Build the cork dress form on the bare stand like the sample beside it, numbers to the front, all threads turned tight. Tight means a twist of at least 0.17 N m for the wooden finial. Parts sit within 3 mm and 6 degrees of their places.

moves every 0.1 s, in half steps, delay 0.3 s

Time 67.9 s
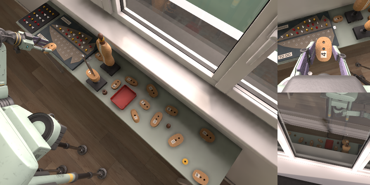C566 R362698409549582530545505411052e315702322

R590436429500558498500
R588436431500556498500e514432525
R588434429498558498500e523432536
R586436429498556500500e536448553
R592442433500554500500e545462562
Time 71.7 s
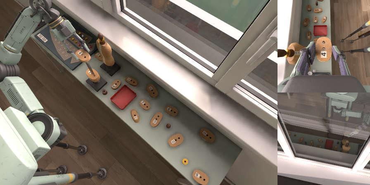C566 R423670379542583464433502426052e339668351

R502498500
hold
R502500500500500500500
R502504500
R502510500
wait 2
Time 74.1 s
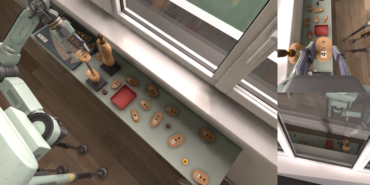C566 R423670379544583467433506426052e338669350

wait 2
R502504498
R502498498500502502500
Re500492498
R502500498
R500506498
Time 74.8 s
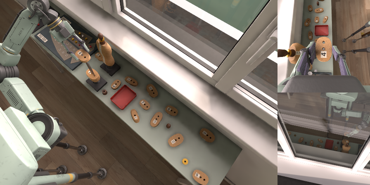C566 R423670379544583467433506426052e338669350

R500510498
R502510498
hold
hold
R502504500
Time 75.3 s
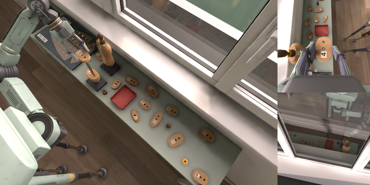C566 R423670379544584467433507427052e338668350

R500500500
R500498500
R500500500
R500506500
R500510500
R500510500
hold
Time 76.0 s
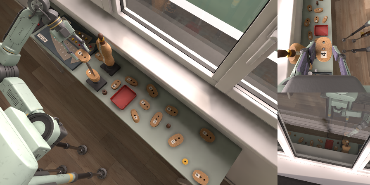C566 R423670379544584467432506427052e338669350

hold
R502504500
R502498500
R502498498
R502500498
R502506498
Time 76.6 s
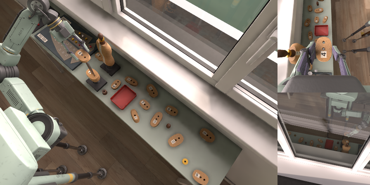C566 R423670379544583467432506427052e338669350

R502510498e494504496
R502510498e494502496
hold
hold
R502510498498500500500
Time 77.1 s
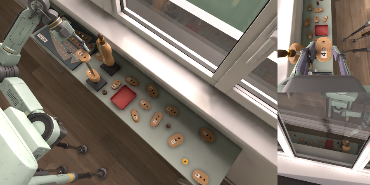C566 R423670379544584467432507427052e338669350

hold
R502504498
R502498500
R500498500
R498500500
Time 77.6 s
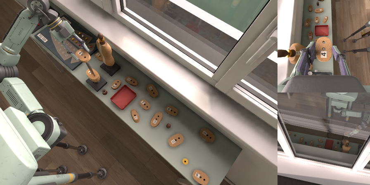C566 R423670379544583467433507426052e338669350

R498506500
R500510500
R500510500
hold
hold
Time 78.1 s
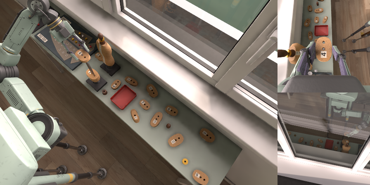C566 R422670379544583466433506426052e338669350

R502504500
R502498500
R502498498
R502500498
R502506498
R502510498
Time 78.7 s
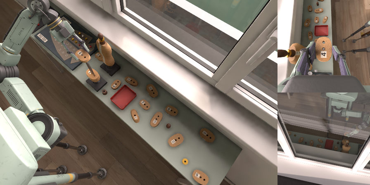C566 R423670379544583466433506426052e338669350

R502510498
hold
hold
R504504498e498494496
R504498498
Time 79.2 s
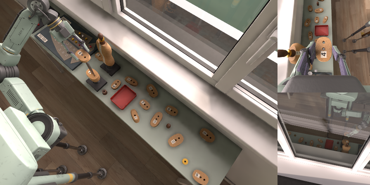C566 R423670379545583467433507426052e338669350

hold
hold
R502506500
R502510500
R502510498
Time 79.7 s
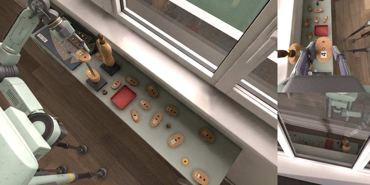C566 R423670379544583467433506426052e338668350

hold
hold
R502504498
R500498500
hold
R498500500
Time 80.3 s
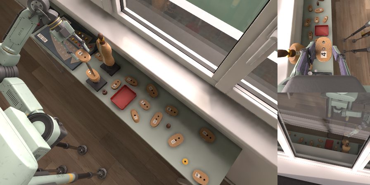C566 R423670379544583467433506426052e338669350

R498506500
R500510500
R500508500
hold
hold
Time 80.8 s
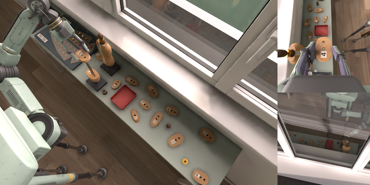C566 R422671379544583466432506427052e338669350

R502526500502500504500
R504552500501500508500e496512500
R504566500500500506500e490524497
R500572500e488538497
R500580500e483550493
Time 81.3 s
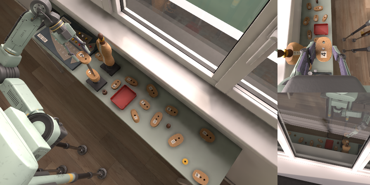C566 R423676379542584467432505427052e337671350

R500578500e483548491
R500576500e489544493
R500576500e491544493
R500576500
R500572500
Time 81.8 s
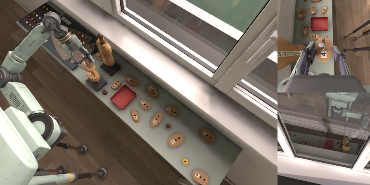C566 R423698379541585467432504426052e333683348

R500558500e493532491
R500536500
R500518500
hold
hold
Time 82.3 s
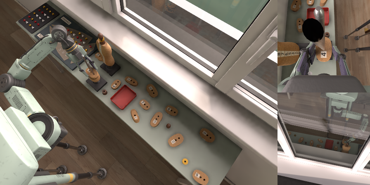C566 R423714379541585467432504426052e331693346

R500502500500500500511
hold
hold
hold
hold
hold
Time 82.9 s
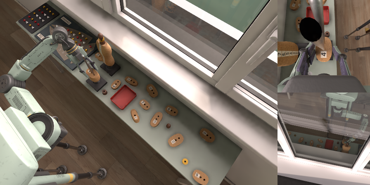C566 R423715379541585467432504427058e331693346

R489492509
R472478526
R458474551e506480506
R458482573500500502500e509458513
R471502590502500504500
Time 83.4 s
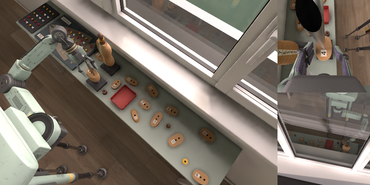C566 R420713381541585467432504426063e331693346

R492530602504498504500
R509550607504498504500
R517560608504498506500
R520560604504498506500
R522560604506498506500e576482548
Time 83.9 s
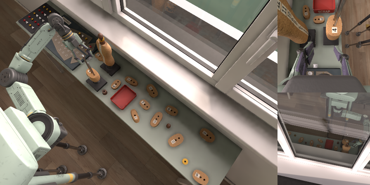C566 R415716406539586468433503426063e340688355

R519554592506498506500e573480540
R513540569e562492531
R507526541504498502500
R503510518
R502502506
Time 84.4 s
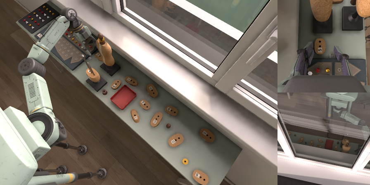C566 R419729428536588469433501425063e357687365

hold
hold
hold
R508518495
R515538487
R517548483
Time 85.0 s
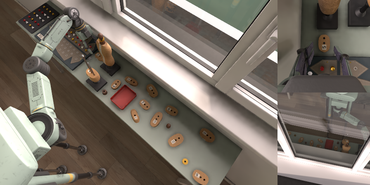C566 R420731432535589471434502425063e362687367

R515544485
R513534489e492512495
R509524493e496508498
R504510496
hold
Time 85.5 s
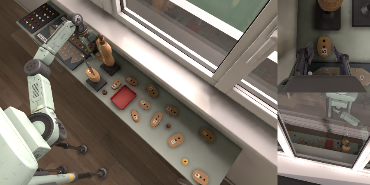C566 R423741429535589471434502425063e360693366

hold
R500500500500500500482
hold
hold
hold
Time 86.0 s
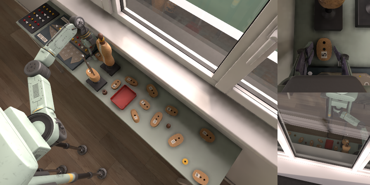C566 R424743428535589471434502425063e360694366

hold
hold
hold
R500500500500500500494
R498496502
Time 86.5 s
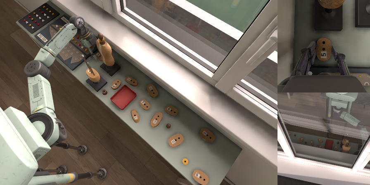C566 R424743428535589471434502425049e360694366

R489474509
R481452517
R478442518
R481450517
R489470511
hold
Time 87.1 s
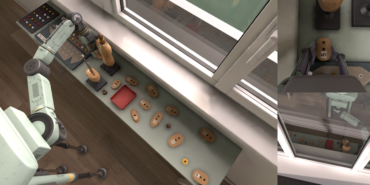C566 R421735431535589471434502425049e361690367

hold
hold
R497474486
R496444470e467470483
R494416455e461454483
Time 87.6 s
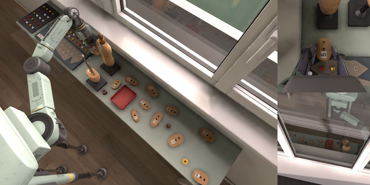C566 R420731432535589471434502425049e363688367

R494400445498502500500e464454479
R497394442e468454477
R497394440496500500500e470436474
R501392438494498498500e474428472
R505392438494498496500e480440474
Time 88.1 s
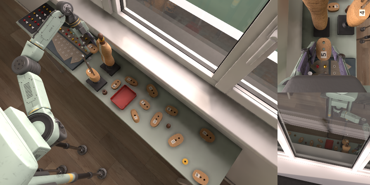C566 R419712422535589471434502425049e355680364

R511396439494498498500e488450477
R517396437496498498500e493454481
R525400434496498498500e499452482
R528406428496500500500e500454480
R519426415498504502500e490470479
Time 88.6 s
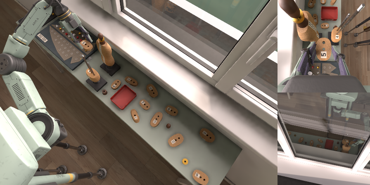C566 R420684405537588469435501424049e348664356

R508448406500506502500e476484476
R496482423500506502500e470498476
R494506447
R496518474
R498518494498502500500
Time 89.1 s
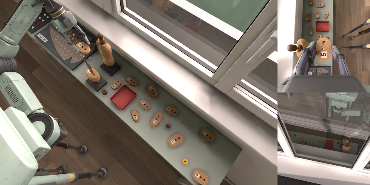C566 R424664382535588469433500425049e343654349

R498518502
R500516502
hold
R500502500
hold
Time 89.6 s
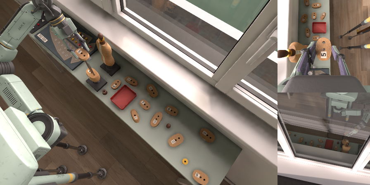C566 R423668379534588467432499426049e341657348

hold
R500512500
R500522502e494506498
R500518502e496502498
Re498502500
hold
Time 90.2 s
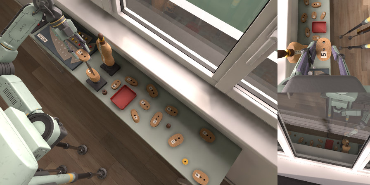C566 R423670379534588467432499426049e340658348

hold
R500502502
R500498502
R502496502
hold
R500504502
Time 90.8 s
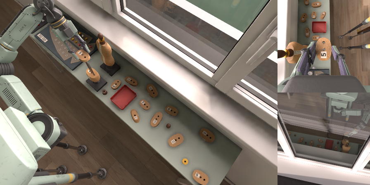C566 R423671379535588467432499426049e340658348

R500510500
hold
R502504502
hold
hold
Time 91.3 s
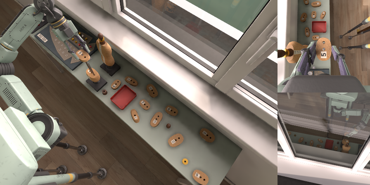C566 R423671379534588467432499427049e340659348

R500530500506500500500
R500562498508500501500e477528490
R500580498e473534488
R500584500502500498500
R500586500
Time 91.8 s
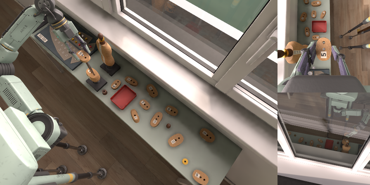C566 R423674379534589468432500427049e339660348

R500588500e484544497
R500586500
R500584502
R500566502e492532497
R500544500e492520495
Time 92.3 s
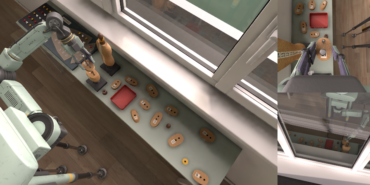C566 R423696378534589470432502427049e333672346

R500522500
hold
hold
R500502500500500502510
hold
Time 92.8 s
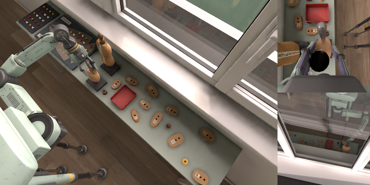C566 R423712378535589470432502427049e331680346

hold
R500498500
R498496504
R483486517
R464476527
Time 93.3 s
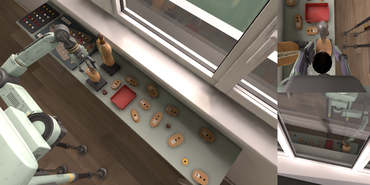C566 R423712378534589470432501427059e331680346

R441466529e483488481
R428466518e476482470
R423476486e460492451
R423486456e451506438
R442496451500500500500e457506440
